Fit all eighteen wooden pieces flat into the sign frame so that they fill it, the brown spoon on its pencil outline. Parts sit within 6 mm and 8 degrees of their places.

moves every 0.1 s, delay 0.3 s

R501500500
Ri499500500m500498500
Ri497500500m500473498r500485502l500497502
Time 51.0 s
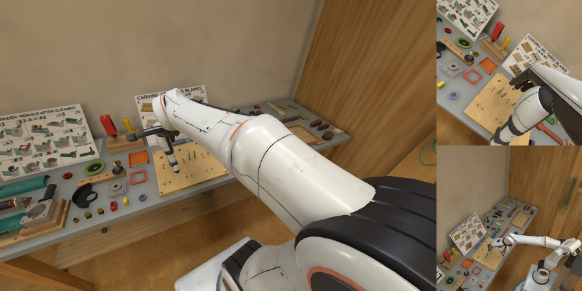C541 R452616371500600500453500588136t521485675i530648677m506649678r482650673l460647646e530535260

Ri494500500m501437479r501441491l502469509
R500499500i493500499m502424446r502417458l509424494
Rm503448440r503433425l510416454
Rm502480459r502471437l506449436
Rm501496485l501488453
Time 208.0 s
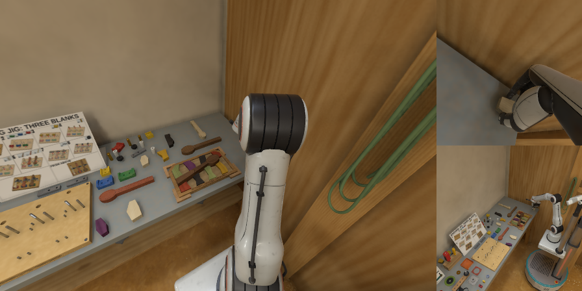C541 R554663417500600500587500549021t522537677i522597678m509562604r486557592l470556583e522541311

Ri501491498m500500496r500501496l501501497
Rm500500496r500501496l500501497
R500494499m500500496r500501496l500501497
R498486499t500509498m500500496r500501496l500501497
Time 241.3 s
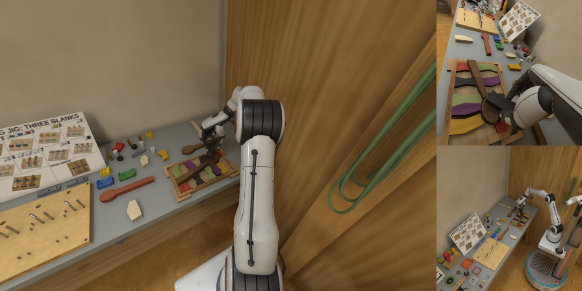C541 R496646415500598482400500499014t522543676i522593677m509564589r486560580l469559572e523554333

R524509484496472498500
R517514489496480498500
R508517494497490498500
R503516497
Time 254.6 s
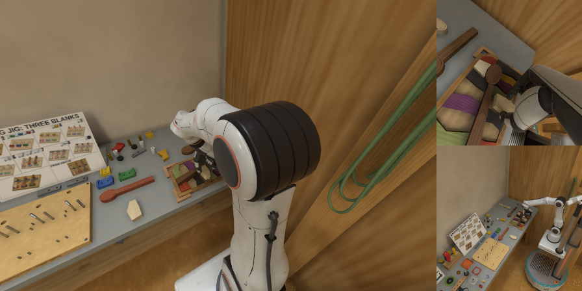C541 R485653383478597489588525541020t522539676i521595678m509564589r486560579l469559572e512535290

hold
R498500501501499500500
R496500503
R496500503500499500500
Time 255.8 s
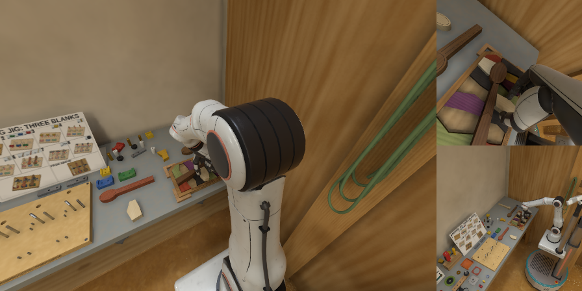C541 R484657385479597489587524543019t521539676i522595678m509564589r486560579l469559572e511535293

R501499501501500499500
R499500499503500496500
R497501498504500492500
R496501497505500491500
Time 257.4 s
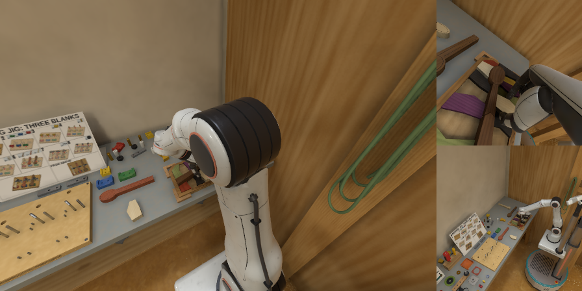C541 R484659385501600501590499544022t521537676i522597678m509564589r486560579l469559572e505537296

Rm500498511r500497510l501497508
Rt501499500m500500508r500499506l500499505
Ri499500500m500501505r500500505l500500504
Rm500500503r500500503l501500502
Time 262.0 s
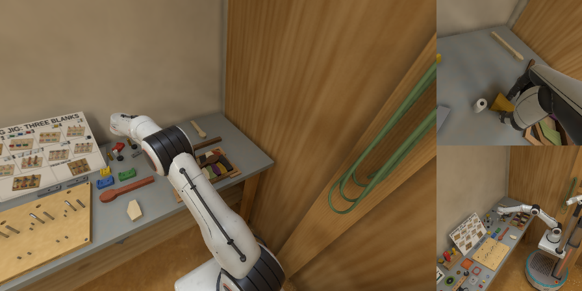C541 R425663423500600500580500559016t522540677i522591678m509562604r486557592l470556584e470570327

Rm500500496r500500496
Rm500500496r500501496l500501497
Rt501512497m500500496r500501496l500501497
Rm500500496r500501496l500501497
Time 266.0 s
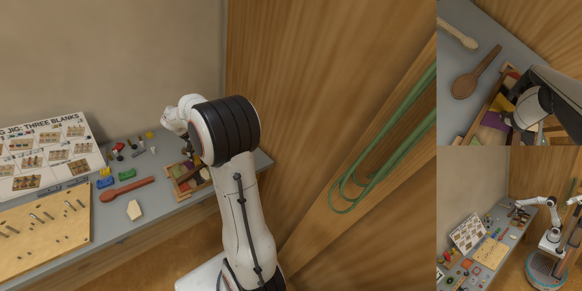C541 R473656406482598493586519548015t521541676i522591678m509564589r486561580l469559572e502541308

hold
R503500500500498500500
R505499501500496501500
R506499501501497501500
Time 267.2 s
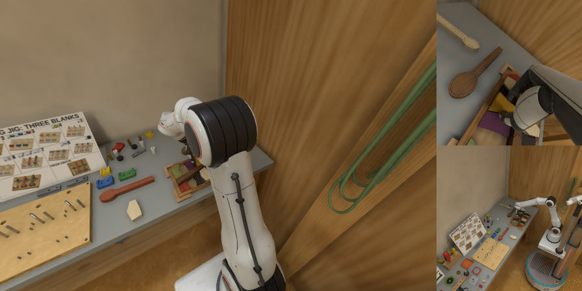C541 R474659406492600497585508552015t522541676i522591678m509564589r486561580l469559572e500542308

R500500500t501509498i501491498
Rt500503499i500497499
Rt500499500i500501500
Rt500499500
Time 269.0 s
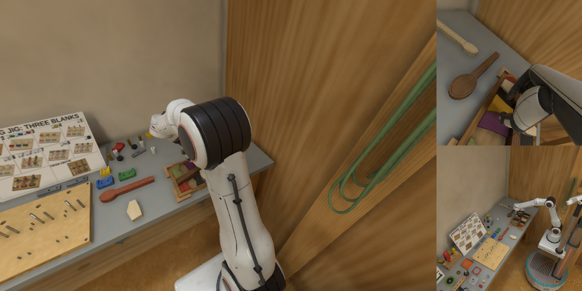C541 R472653404499600500585501553021t521537676i522597678m509563593r487559582l468558574e499541305

R457499451499497500500r500500503l500500502
R457500451499497500500m500499504r500500503l500500502
R456500451499496500500r500500503l501500502
R456500451498496501500r500500503l501500502
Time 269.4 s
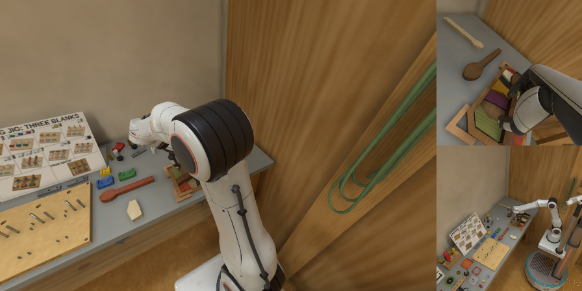C541 R456650387500600501583499556034t521528676i522605678m509562603r486557589l469556580e496539298

R457500452498497501500l501500502
R457500452498497501500
R457501452498496501500
R457505452499496501500
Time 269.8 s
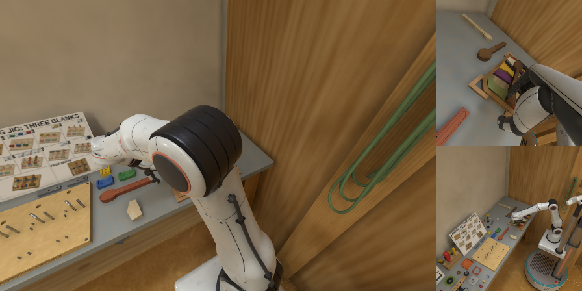C541 R437650366500600501580499560034t521528676i522605678m509562605r486557593l470556583e490540292

R462510457499497501500
R473515470498498501500
R486516485
R495510494
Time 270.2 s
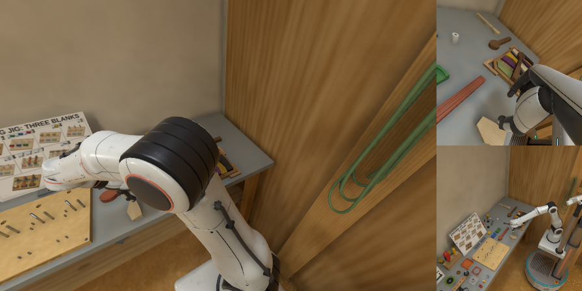C541 R418652346501600502577498564034t521528676i522605678m509562605r486557594l470556584e481543288

R499503498499499501500
hold
hold
hold
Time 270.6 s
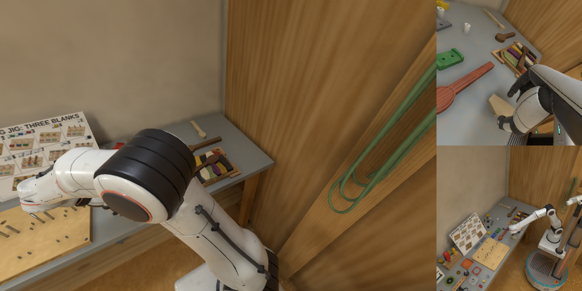C541 R412657340501600500576499565034t521528676i522605678m509562605r486557594l470556584e478545288

hold
R502499501
hold
hold
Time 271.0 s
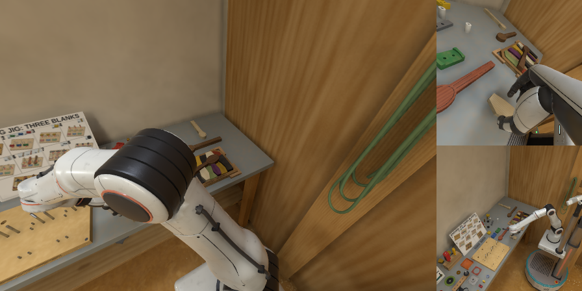C541 R412657340500600500575500566034t521528676i522605678m509562605r486557594l470556584e478544288

hold
R501504500
R501509500500501501500
R501511499
R502510499
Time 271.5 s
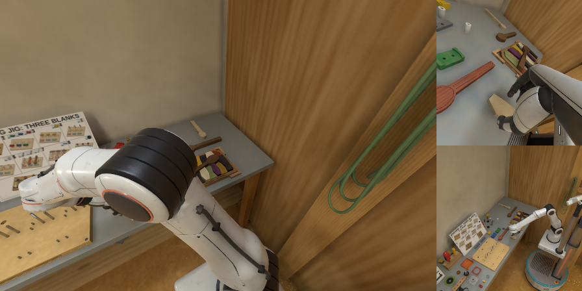C541 R412657340500600500575500566034t521528676i522605678m509562605r486557594l470556584e478544288

R502509500
R501506500
R501502500
hold
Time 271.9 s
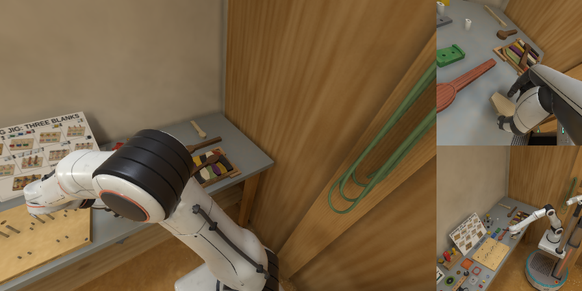C541 R412662340499600500576501565034t521528676i522605678m509562605r486557594l470556584e476546289

Rt500503500i500497500
Rt500505500i500495500
Ri500495500
Rt500504500i500495500
Rt500504500i500495500
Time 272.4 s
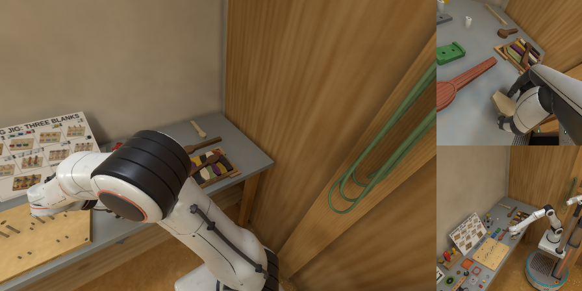C541 R412663340499600500576501565032t522529676i522603678m509562605r486557594l470556584e476546289

Rt500499500i500499500
Rt500503500i500496499r500500499
Rt500507499i500491498m500500496r500500496l500500497
Rt501511498i501489498l501500496
Rm500500495r500500496
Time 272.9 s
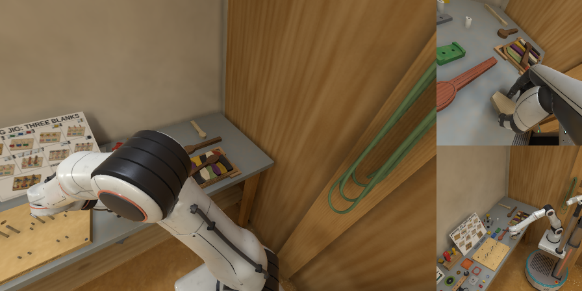C541 R412663340499600500576501565027t521532677i522599679m509562605r486557594l470556584e476546289

Rt501512498i501488498m500500495r500500496l501501496
Rr500500496
Rm500500496r500501496l500501497
R501498500m500500496r500501496l500501497
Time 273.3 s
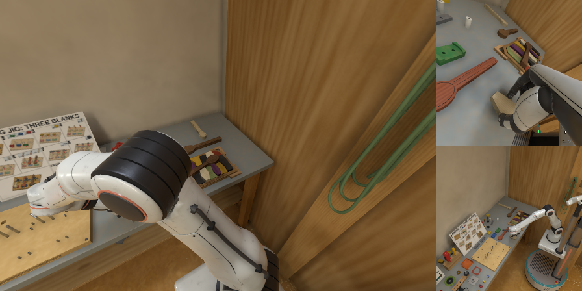C541 R412663340499600500576501565025t522534677i522598678m509562600r486557589l470556580e476546289

R501493500
R503486502m500500496r499501496l500501497
R511474511500500501500
R521467524498500502500m500501497r499502498l500501498
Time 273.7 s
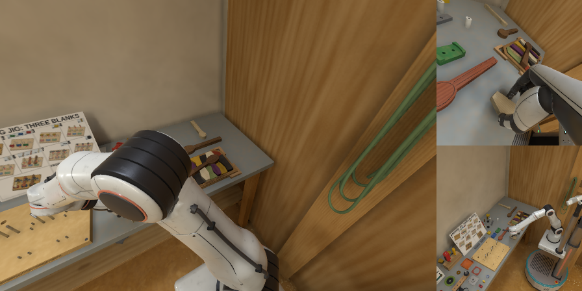C541 R412663340499600500576501565025t522534677i521597678m509562594r486558584l470558576e476546288

R531470538497500504500
R539481547497500505500m500502498r500502499l500501499
R543490552497501505500
R543495553497501505500
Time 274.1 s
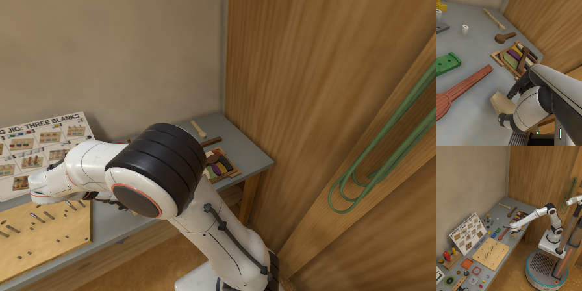C541 R418652347497600498576504565025t522533677i521597678m509562590r486559581l469559573e487540289

R544497553497500505500
R544499552497500504500
R544499553498500504500
R540501549498501504500
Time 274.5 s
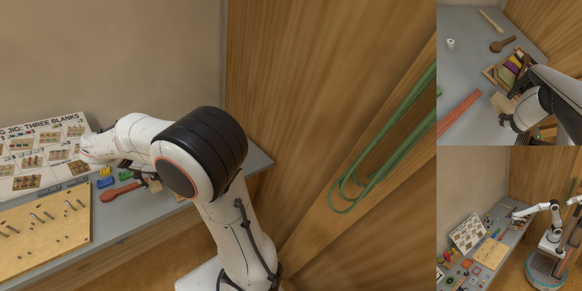C541 R435648369488599492575514564026t522533677i521597678m509564589r486561580l469560572e498537293

R533503539499501504500
R522506527500500503500t500512497r500501499
R511511513
R504514503
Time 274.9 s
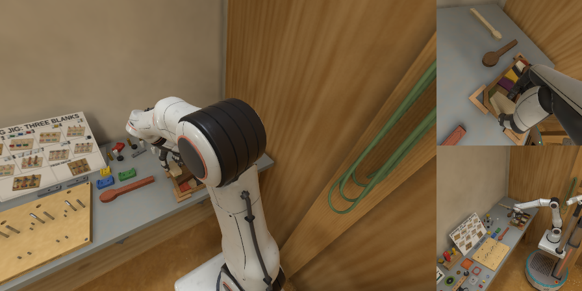C541 R452648390481597486574523563026t522534677i521597678m509564589r486561580l469560572e502538299

R501513499501501499500
R500508499
R500504499
hold
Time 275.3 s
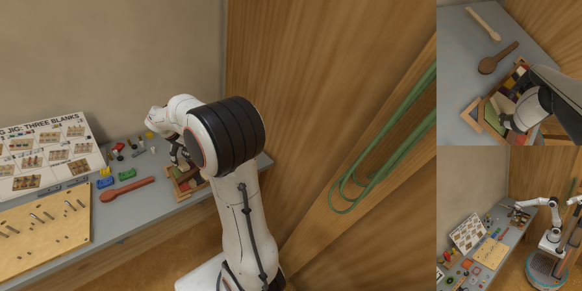C541 R457653395480597486573525563026t521534676i521597678m509564589r486561579l469560572e501539302

hold
hold
hold
hold
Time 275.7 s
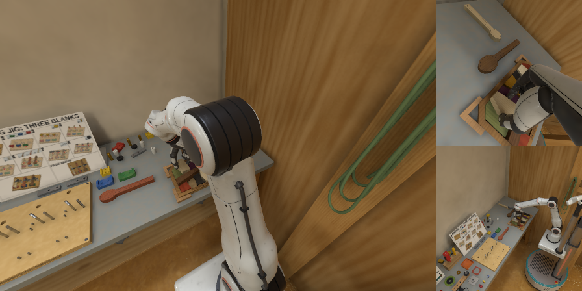C541 R456655395480597486574524563026t521534676i521597678m509564589r486561579l469560572e501539303

hold
R501499499
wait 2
R502499498
R502500497500500501500
R502500497
hold
R501501499
R501503500
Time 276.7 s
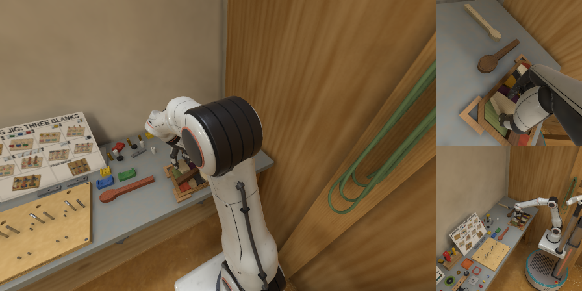C541 R457655394479597486574525563026t521534676i521597678m509564589r486561579l469560572e501539302

R501504500
hold
R503500500
R505499501
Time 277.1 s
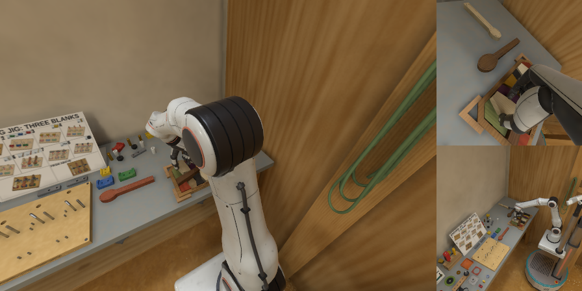C541 R457657394479597486574525563026t521534676i521597678m509564589r486561579l469560572e501539302

R505499501t499511498i502488497
R505499501
hold
R502499500500499499500
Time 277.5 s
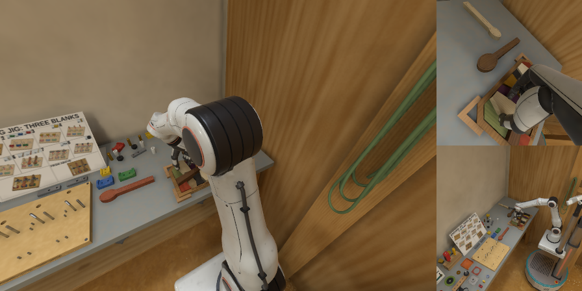C541 R458657395479597486574525563026t521534676i521597678m509564589r486561579l469560572e501539302

R500500499503499496500
R498501497505500493500
R497502496506500492500
R497502496506500491500
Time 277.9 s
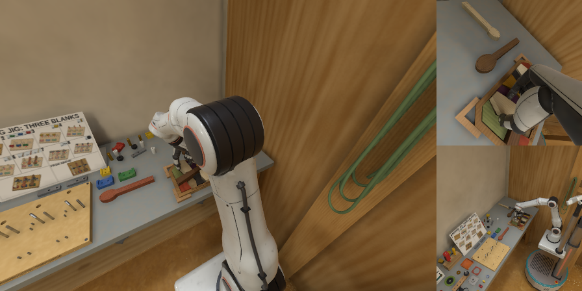C541 R459657395480597487573524564026t521533676i522597678m509564589r486561579l469560572e501539302

R497502496507500491500
R497502496506500492500
R497502497503500495500
R498501498501500498500t500509498i501492498
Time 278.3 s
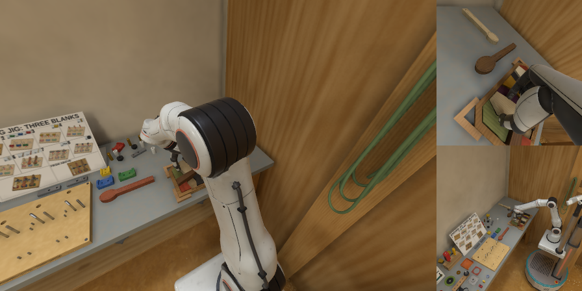C541 R458658395493600495576508565026t521533676i522597678m509564589r486561579l469560572e497540302

Rt500503500i500497500
Rt501499500i500501500
Rt500499500i500501500
Rt500498500i500501500
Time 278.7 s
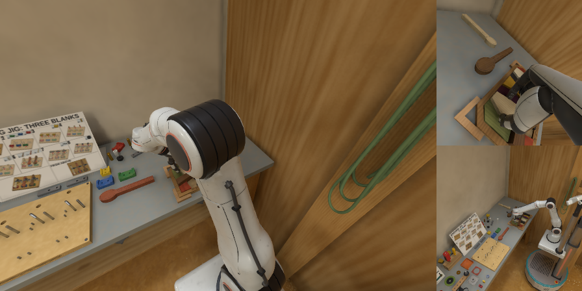C541 R457659394499600500576501565026t520533676i522597678m509564589r486561579l469560572e495541303

Rt500498500i500502500
Ri500503500
Ri500503500m500498507r500497504l501497504
Rt501500500i500502500m500497510r500495506l500498504
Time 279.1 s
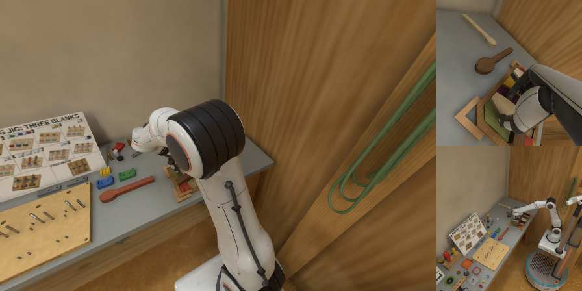C541 R457659394499600500576501565029t520531677i521599678m509564589r486561579l469560572e495541303

Rt501500500m499499512r500499507l501498508
Ri500501500m499500509r500499504l501499505
Rr500500503
Rm500500503r500500503l500500502
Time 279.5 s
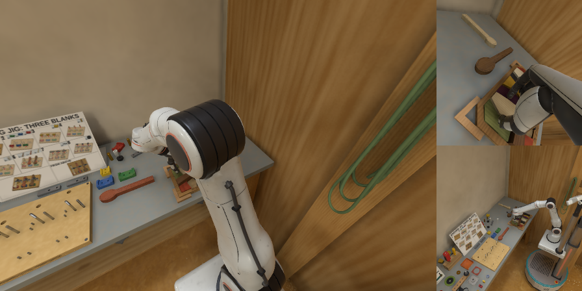C541 R457659394499600500576501565030t521530677i521602678m509561597r486557584l469557576e495541303

Rr500500503l500500502
Rr500500503l500500502
R501498500r500500503l501500502
R501492500r500500503
